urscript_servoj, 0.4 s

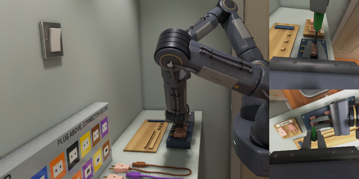R joints 16 24 45 115 -40 64 -116, 377 -130 163, 1 -1 -100, 24 97 -1, 15. L joints 6 62 24 115 88 25 8, 378 -126 61, 0 -92 -40, -100 0 0, 14. Torso joints 514. Base. Camera 269 1054 417, 25 -95 -18, -97 -25 -5
servoj([0.2870, 0.4217, 0.7892, 2.0006, -0.6910, 1.1257, -2.0224]) # right
rq_move(221) # right
servoj([0.1132, 1.0838, 0.4263, 2.0014, 1.5374, 0.4363, 0.1339]) # left
rq_move(223) # left
set_torso([0.514])
set_base([0.000, 0.000, 0.0000])

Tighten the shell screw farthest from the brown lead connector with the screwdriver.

servoj([0.2999, 0.4146, 0.8160, 1.9839, -0.6780, 1.1555, -2.1167]) # right
rq_move(255) # right
servoj([0.1106, 1.0732, 0.4281, 2.0050, 1.5326, 0.4360, 0.1475]) # left
rq_move(172) # left
set_base([0.000, 0.000, 0.0002])
